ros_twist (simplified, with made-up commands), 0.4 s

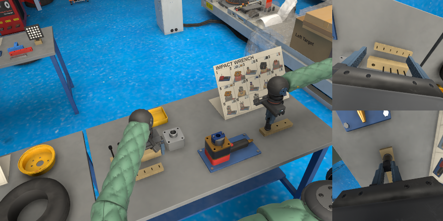R 576 -171 89, 0 -1 -100, 98 -19 0, 19. L 662 448 172, 0 0 -100, 16 99 0, 110. Camera 3 675 1035, 66 -33 -67, -52 -85 -9

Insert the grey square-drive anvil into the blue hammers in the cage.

right_twist: {linear: {x: 0.002, y: 0.017, z: 0.120}, angular: {x: 0.00, y: 0.00, z: 0.00}}
right_gripper: {position: 0.008}
left_twist: {linear: {x: 0.000, y: 0.000, z: 0.000}, angular: {x: 0.00, y: 0.00, z: 0.00}}
left_gripper: {position: 0.110}
